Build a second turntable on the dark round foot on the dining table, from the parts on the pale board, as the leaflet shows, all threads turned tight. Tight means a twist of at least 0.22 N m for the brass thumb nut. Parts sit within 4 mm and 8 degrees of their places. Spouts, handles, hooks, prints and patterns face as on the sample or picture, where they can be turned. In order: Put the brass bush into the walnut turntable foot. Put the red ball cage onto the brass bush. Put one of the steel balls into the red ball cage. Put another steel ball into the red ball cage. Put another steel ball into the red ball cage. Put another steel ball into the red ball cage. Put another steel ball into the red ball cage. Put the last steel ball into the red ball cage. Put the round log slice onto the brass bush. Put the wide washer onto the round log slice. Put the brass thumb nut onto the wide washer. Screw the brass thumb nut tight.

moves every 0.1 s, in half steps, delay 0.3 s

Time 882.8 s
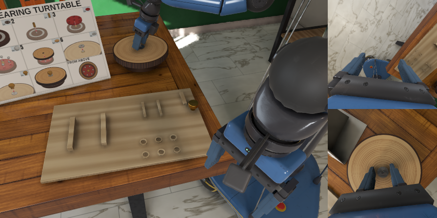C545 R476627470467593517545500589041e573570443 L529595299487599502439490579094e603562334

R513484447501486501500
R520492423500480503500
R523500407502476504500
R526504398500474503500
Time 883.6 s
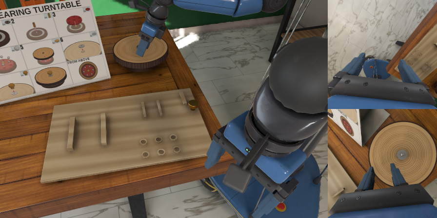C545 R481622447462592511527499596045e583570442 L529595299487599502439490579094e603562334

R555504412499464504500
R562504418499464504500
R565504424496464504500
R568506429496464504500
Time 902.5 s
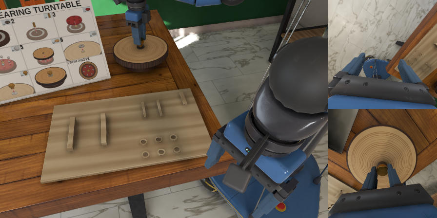C545 R477623469501600500540499591031e554567448 L529595299487599502439490579094e603562334

R501500499500564500500
R501500499500586500500
R501500499500600500500
R501500499500608500500
R501500499500608500500
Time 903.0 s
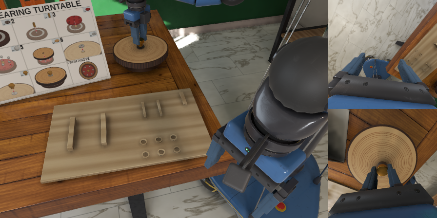C545 R477623469501600500567499574031e554567448 L529595299487599502439490579094e603562334

R501500499500608500500
R501500499500608500500
R501500499500610500500
R500500500500610500500
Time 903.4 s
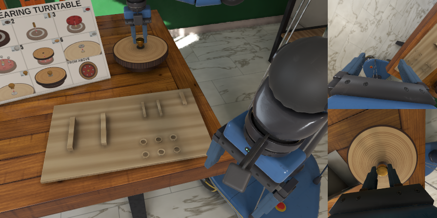C545 R478623469500600500600500502031e554567448 L529595299487599502439490579094e603562334

R500500500500608500500
R500500500500608500500
R500500500500608500500
R500500500500608500500
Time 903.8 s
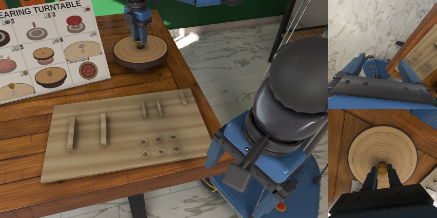C545 R478623469500600499568499427031e555567448 L529595299487599502439490579094e603562334

R500500500500610500500
R500500500500608500500
R500500500500608500500
R500500500500608500500
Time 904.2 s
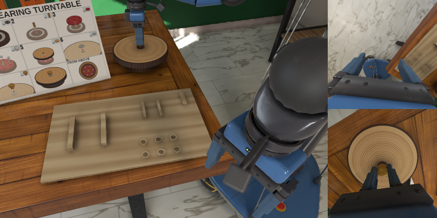C545 R478623469500600499491499400031e555567448 L529595299487599502439490579094e603562334

R500500500500608500500
R500500500500608500500
R500500500500608500500
R500500500500610500500
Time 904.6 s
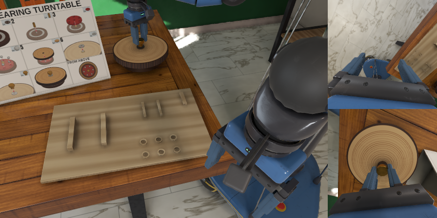C545 R478623469499600500421499439031e555567448 L529595299487599502439490579094e603562334

R500500500500610500500
R500500500500608500500
R500500500500608500500
R500500500500608500500
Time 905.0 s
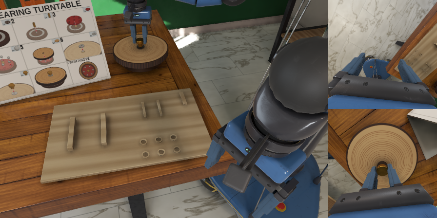C545 R478623469499600500402499518031e555567448 L529595299487599502439490579094e603562334

R500500500500608500500
R501500501500606500500
R501500501500592500500
R500500500500574500510
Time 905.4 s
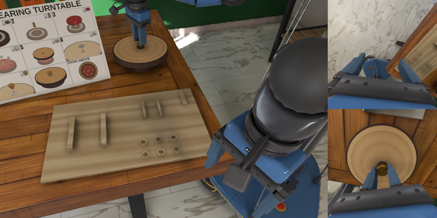C545 R477623469500600501447499585031e555567448 L529595299487599502439490579094e603562334

R500500500500542500500
R500500500500514500500
hold
hold
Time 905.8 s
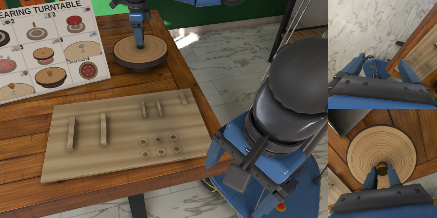C545 R477623469500600501508499600031e555567448 L529595299487599502439490579094e603562334

hold
hold
hold
R503498500500470500500
R500500500500436500500
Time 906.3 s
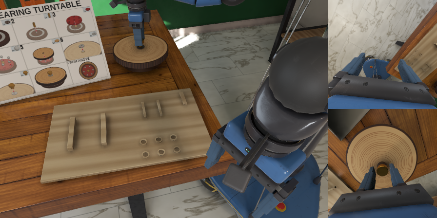C545 R477623469500600501510499599041e555567448 L529595299487599502439490579094e603562334

R500500500500414500500
R500500500500400500500
R500500500500392500500
R500500500500390500500
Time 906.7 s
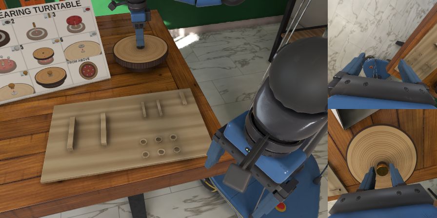C545 R477623469500600501478499598041e555567448 L529595299487599502439490579094e603562334

R500498500499392499500
R501498501499392499500
R501500501500392500500
R501500499500392500500
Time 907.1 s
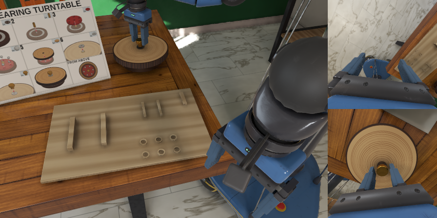C545 R477623469500600501414499550041e555567448 L529595299487599502439490579094e603562334

R501500499500392500500
R500500500500392500500
R500500500500390500500
R500498500500392500500
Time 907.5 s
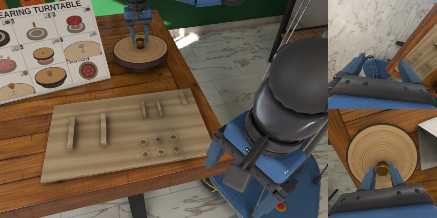C545 R478623469500600500405500470041e555567448 L529595299487599502439490579094e603562334

R500498500500392500500
R500500500500392500500
R500500500500392500500
R500500500500392500500
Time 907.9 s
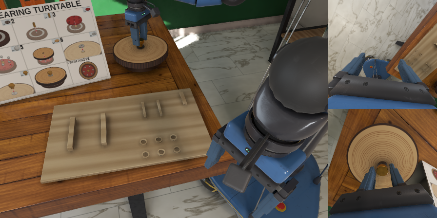C545 R478623469500600500458500409041e555567448 L529595299487599502439490579094e603562334

R500500500500392500500
R501498501500392500500
R501498501500390500500
R500500500500390500500
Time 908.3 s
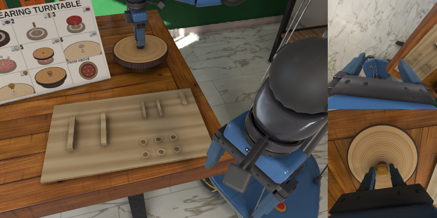C545 R477624469500600500539500408041e555567448 L529595299487599502439490579094e603562334

R500500500500392500500
R500500500500392500500
R500498500500392500500
R500498500500392500500
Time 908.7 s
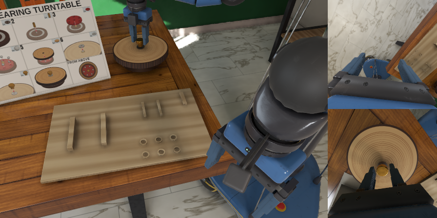C545 R478623469500600499595500467041e555567448 L529595299487599502439490579094e603562334

R500500500501392501500
R500500500500394500500
R500500500500408500500
R500500500500428500500
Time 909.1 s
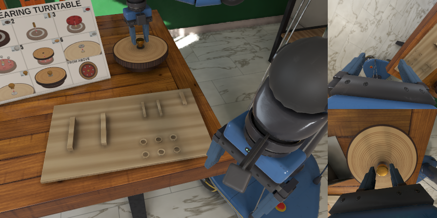C545 R478623469501600500588500548041e554567448 L529595299487599502439490579094e603562334

R500498500500458500500
R500498500500486500500
hold
R501500501500500500460
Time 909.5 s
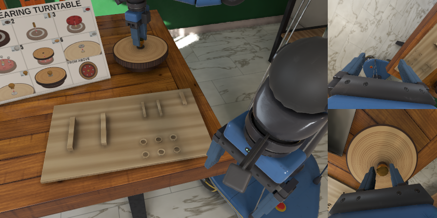C545 R478624469500600500543499590041e555567448 L529595299487599502439490579094e603562334

hold
hold
hold
hold
hold
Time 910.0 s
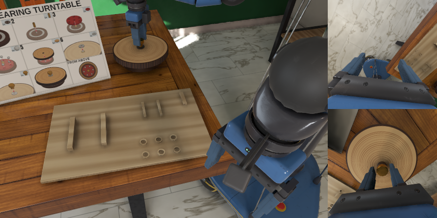C545 R478623469500600500540499592035e555567448 L529595299487599502439490579094e603562334

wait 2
R500500500500530500500
R500500500500564500500
R500500500500586500500
R500500500500600500500
R500500500500608500500
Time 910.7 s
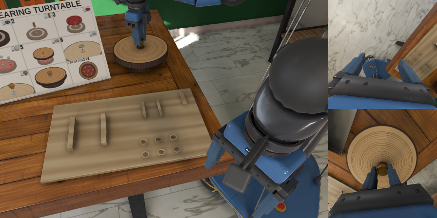C545 R478623469500600500549500587031e555567448 L529595299487599502439490579094e603562334

R500500500500610500500
R500500500500608500500
R500500500500608500500
R500500500500608500500
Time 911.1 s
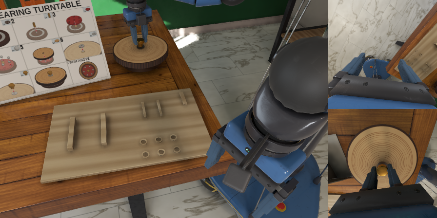C545 R478623469500600500595500532031e554567448 L529595299487599502439490579094e603562334

R500500500500608500500
R500500500500608500500
R500500500500608500500
R500500500500610500500
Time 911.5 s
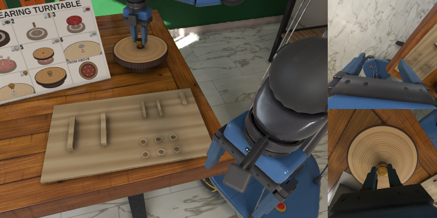C545 R478624469500600499588500452031e555567448 L529595299487599502439490579094e603562334

R500500500500610500500
R500500500500608500500
R500500500500608500500
R500500500500608500500
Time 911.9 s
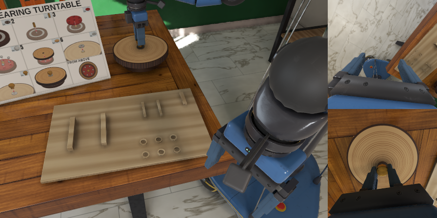C545 R478624469500600499513499401031e555567448 L529595299487599502439490579094e603562334

R500500500500608500500
R500500500500608500500
R500500500500610500500
R500500500500608500500
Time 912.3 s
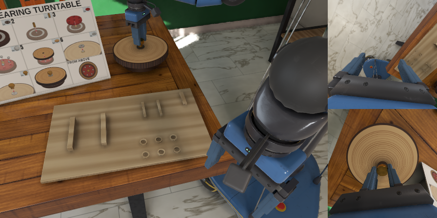C545 R478624469499600500443499418031e555567448 L529595299487599502439490579094e603562334

R500500500500608500500
R500500500500608500500
R500500500500610500500
R500500500500608500500
